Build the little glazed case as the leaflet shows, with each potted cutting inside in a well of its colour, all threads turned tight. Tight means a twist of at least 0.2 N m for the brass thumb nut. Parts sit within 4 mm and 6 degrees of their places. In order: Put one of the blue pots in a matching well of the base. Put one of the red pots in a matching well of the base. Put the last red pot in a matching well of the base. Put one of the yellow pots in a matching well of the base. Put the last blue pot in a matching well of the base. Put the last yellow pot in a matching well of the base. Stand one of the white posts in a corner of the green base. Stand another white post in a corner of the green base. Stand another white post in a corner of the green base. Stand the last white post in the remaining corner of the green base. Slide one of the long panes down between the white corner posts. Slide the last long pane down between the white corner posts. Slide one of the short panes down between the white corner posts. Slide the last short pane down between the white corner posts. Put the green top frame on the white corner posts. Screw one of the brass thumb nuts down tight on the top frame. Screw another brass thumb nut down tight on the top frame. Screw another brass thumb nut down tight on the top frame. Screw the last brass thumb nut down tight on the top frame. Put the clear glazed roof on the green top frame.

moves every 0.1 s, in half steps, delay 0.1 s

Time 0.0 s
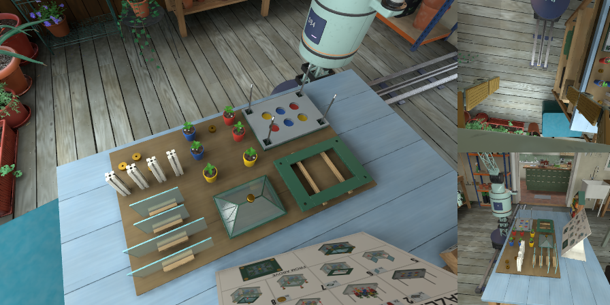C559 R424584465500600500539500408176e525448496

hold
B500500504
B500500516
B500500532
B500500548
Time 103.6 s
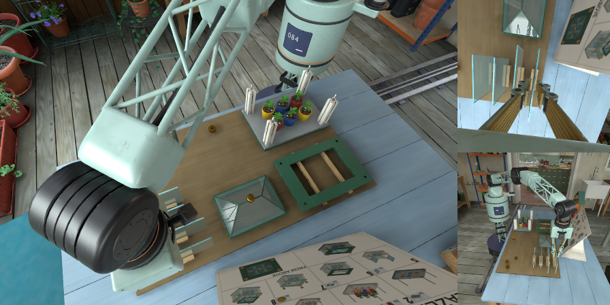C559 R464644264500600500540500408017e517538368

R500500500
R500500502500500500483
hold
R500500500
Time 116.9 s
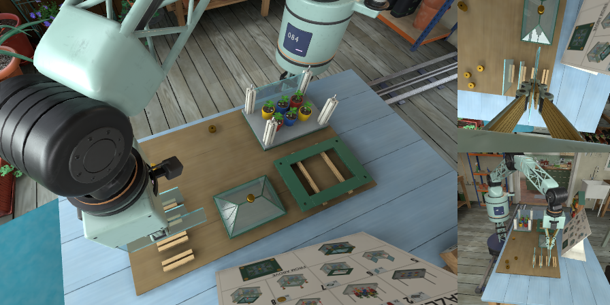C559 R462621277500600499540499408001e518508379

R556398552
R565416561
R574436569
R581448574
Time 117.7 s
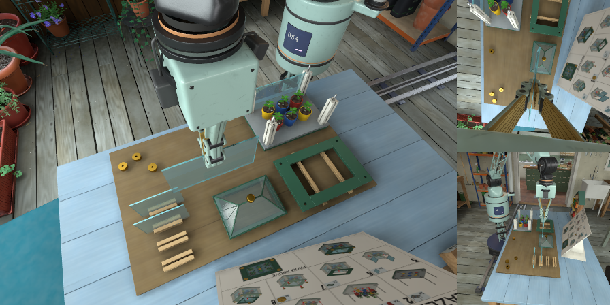C559 R494597307498600497539498408001e541460406

R602494594
R600494593
R600496593
R600496593
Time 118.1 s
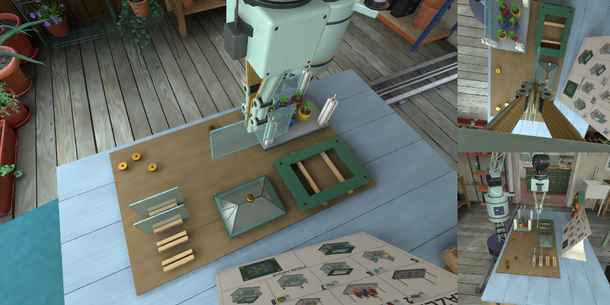C559 R515595327498600498539498408001e553445420

R600498593
R600500592
R600504592
R600508592
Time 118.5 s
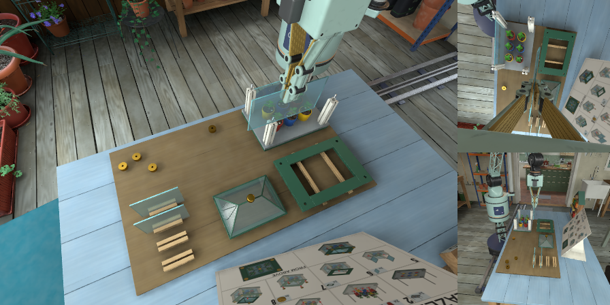C559 R536595347498600498539499408001e565434434

R590516584
R572524569
R547532544
R525536522
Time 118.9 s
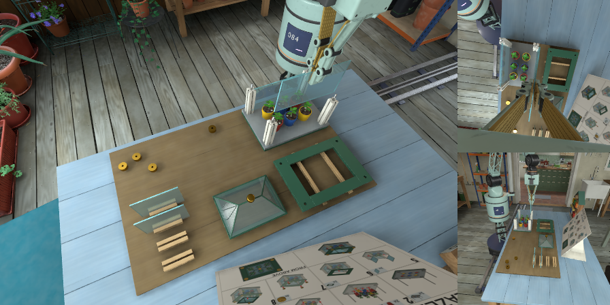C559 R551600362499600498540499408001e572429441

R509540506
R500538500
R500526500
R500512500
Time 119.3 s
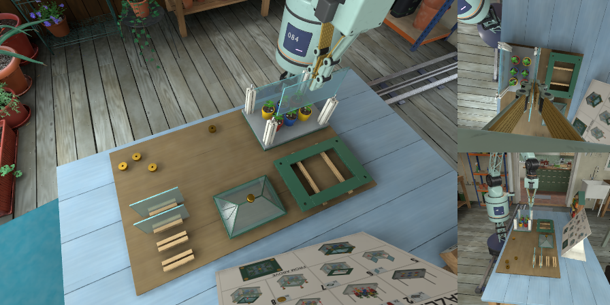C559 R552607362500600500539500408001e571432436

hold
hold
hold
R500500500
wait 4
R500508500
R500516500
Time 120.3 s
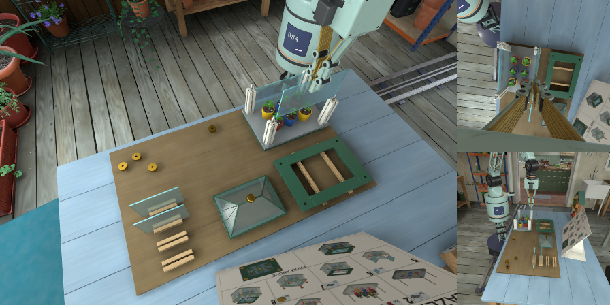C559 R552608362500600500539500408001e571432435

R500522500
R500520500
R500522500
R500526500
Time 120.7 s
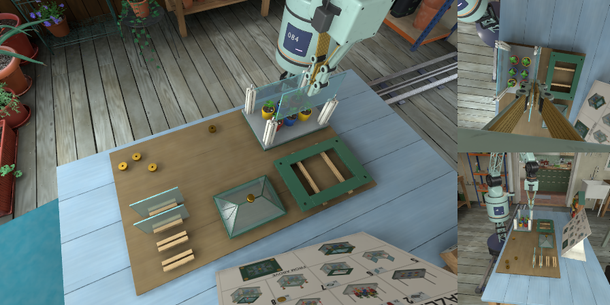C559 R552612362500600500539500408001e570434432

R500546500
R500566500
R500586498
R500586500
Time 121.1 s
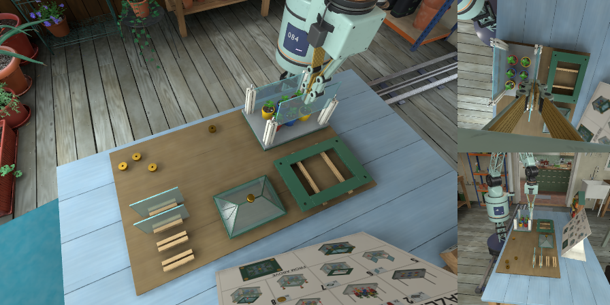C559 R552623362500600500539500408001e567441422

R500568500
R500546500
R500528500
R500522500
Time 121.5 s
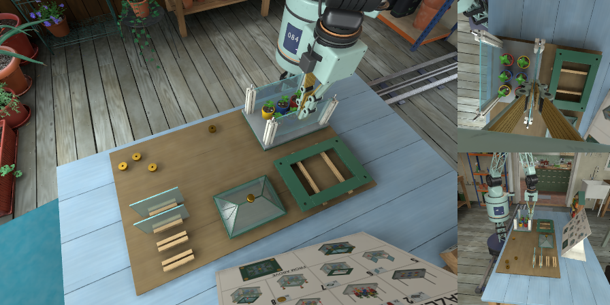C559 R552637362500600500539500408001e565447413

hold
R500504500
hold
hold
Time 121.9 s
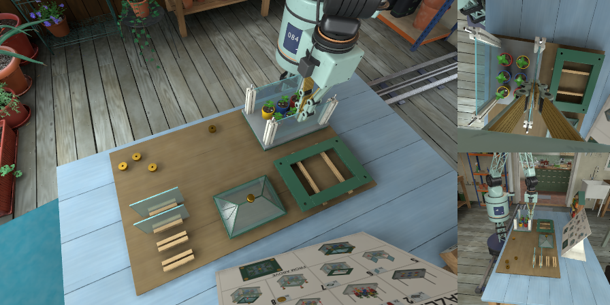C559 R552638362500600500539500408001e565447412

hold
R502504500500500500510
hold
hold
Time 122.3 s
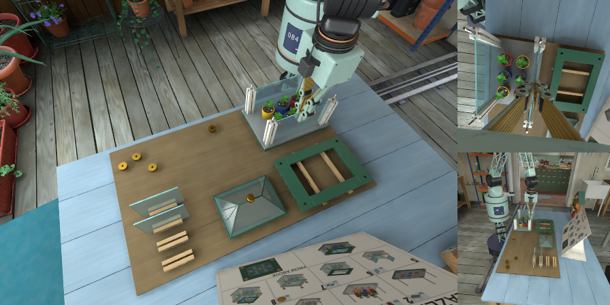C559 R552638362500600500539500408009e565448412

R500502500
R498494500
R498476500
R496454497
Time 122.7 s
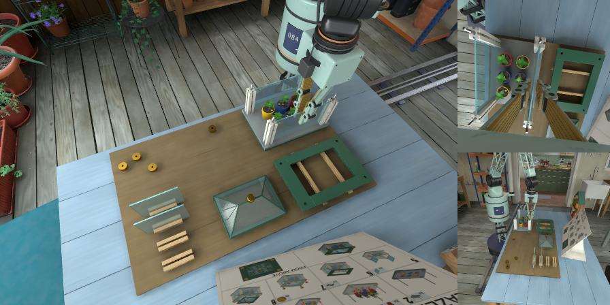C559 R552637362500600500539500408016e565447413

R484430489
R465420476
R438430455
R417448438
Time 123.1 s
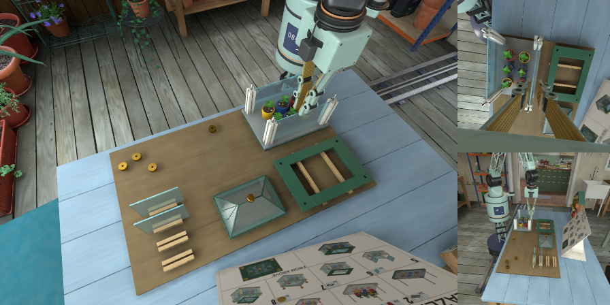C559 R545622357500600499539499408016e564440423

R401474427
R395490426500500500503
R393500422500500502503
R393502422499500504503
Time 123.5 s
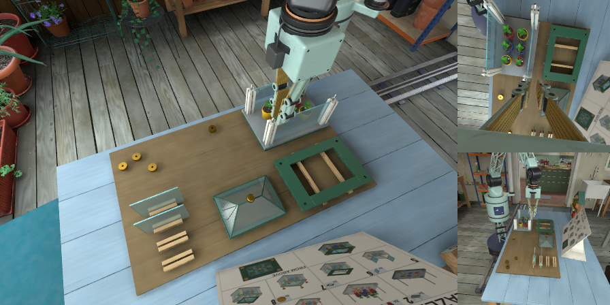C559 R524618342502600501540500408018e553447416

R393502422497500504500
R391502423
R391502421
R393502422
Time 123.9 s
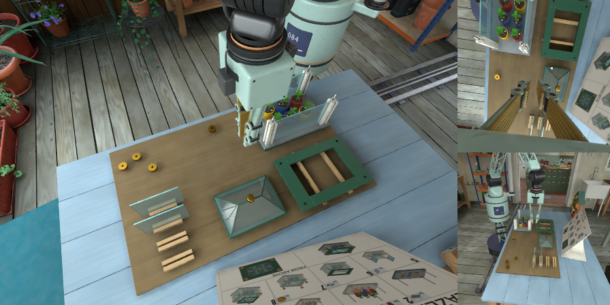C559 R502618326502600501540500408019e541459407

R391502421
R391502423
R391504421
R393504422
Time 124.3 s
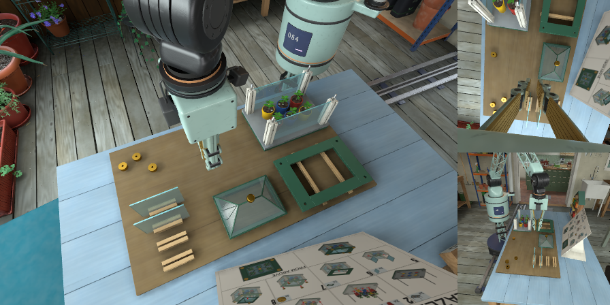C559 R480617309502600501540501408019e528474398

R393504422
R393506422
R397512426
R404520430
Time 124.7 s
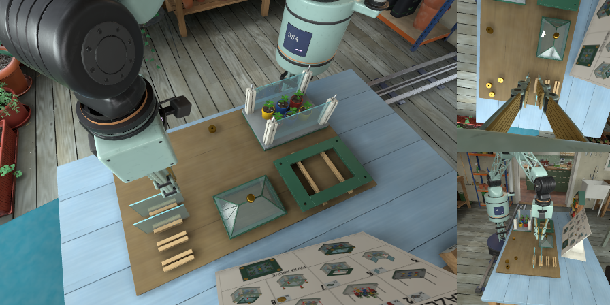C559 R459618293502600502540501408019e516496388

R417534438
R430552448
R453560466
R477554482
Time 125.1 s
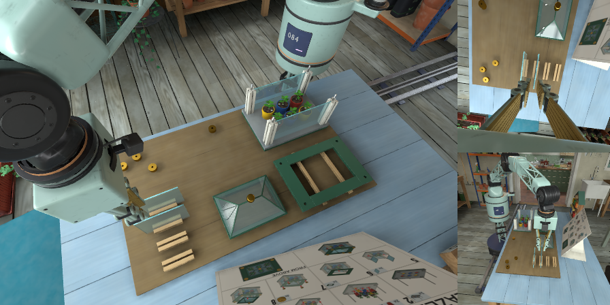C559 R445626283502600501540501408019e506521380

R493534493
hold
hold
hold
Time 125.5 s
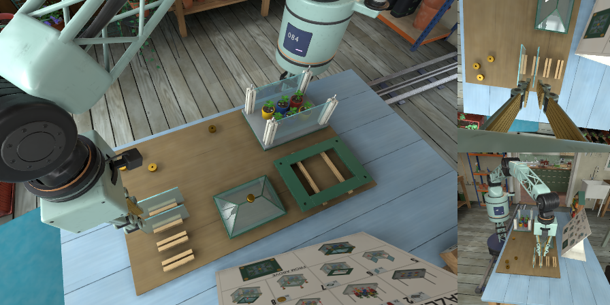C559 R444630282500600500540500408019e506522379

hold
B495503500
B483508500
B473513500
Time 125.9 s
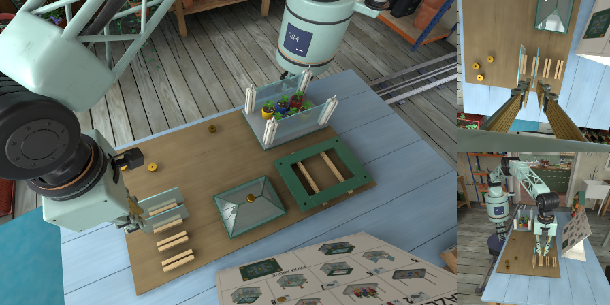C559 R446631283501600500540500408019e509522381

B471514500
B481509500
hold
hold
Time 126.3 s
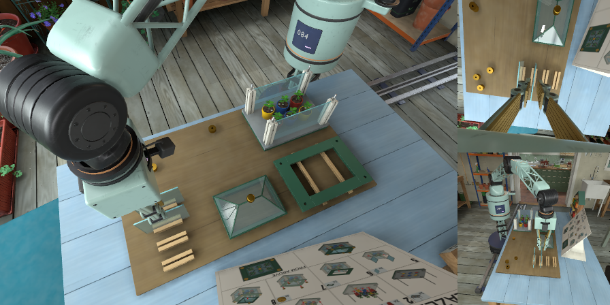C559 R455630287499600499540500408019e518521385

hold
R500500500
hold
hold
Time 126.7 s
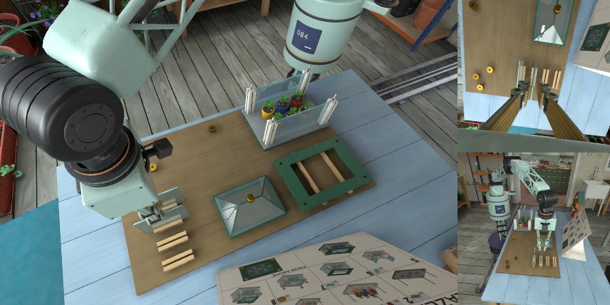C559 R455631287500600500540500408019e517521384

hold
R500522500
R500544500
R500558500
